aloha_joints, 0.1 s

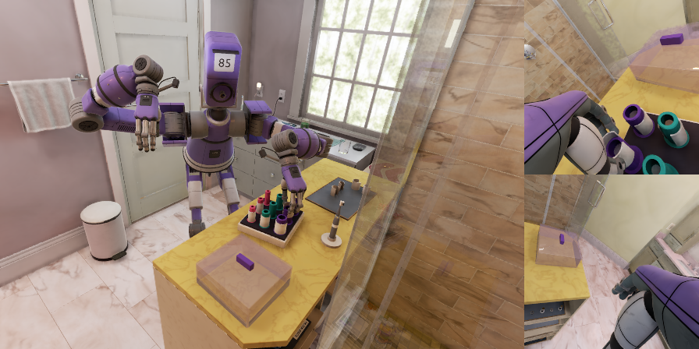R joints 157 67 -65 125 95 -110 63, 419 -251 289, 0 0 -100, 99 -14 0, 96, tips 15 -12 123, 21 106 124, 4 106 125, -13 107 122. L joints 120 47 -68 112 55 -93 65, 591 165 101, 0 0 -100, -99 -13 0, 32, tips 14 -24 124, 24 -70 125, 6 -71 125, -10 -42 56. Torso joints 219. Base. Camera 1283 -199 621, -83 31 -47, 30 95 8
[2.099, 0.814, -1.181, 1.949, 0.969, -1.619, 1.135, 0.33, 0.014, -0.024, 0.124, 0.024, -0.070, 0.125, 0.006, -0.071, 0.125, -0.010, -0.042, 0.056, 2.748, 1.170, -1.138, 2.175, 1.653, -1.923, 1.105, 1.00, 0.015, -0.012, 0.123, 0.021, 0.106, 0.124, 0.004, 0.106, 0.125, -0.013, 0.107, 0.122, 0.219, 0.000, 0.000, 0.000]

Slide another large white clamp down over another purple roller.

[2.054, 0.822, -1.197, 1.959, 0.930, -1.587, 1.149, 0.18, 0.015, -0.035, 0.122, 0.024, -0.065, 0.124, 0.006, -0.066, 0.124, -0.010, -0.043, 0.056, 2.748, 1.169, -1.139, 2.174, 1.653, -1.923, 1.105, 1.00, 0.015, -0.012, 0.123, 0.021, 0.106, 0.124, 0.004, 0.106, 0.125, -0.013, 0.107, 0.122, 0.219, 0.000, 0.000, 0.000]
